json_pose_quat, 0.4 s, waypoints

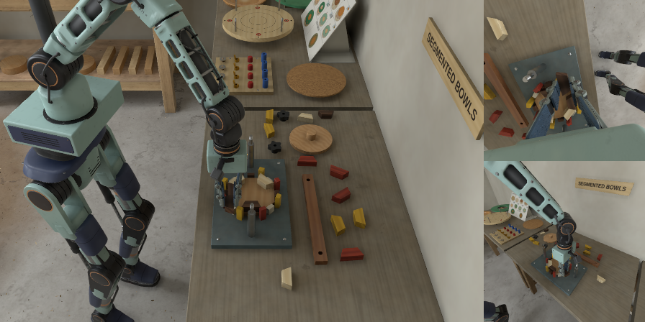R 528 -89 123, 1 0 -100, -96 -29 -1, 23. Base. Camera 802 -863 1042, -21 69 -69, 96 29 0
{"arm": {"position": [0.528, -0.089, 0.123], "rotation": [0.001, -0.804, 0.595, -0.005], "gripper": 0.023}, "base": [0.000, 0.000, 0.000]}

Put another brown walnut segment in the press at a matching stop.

{"arm": {"position": [0.583, 0.015, 0.128], "rotation": [0.002, -0.801, 0.598, -0.001], "gripper": 0.012}}
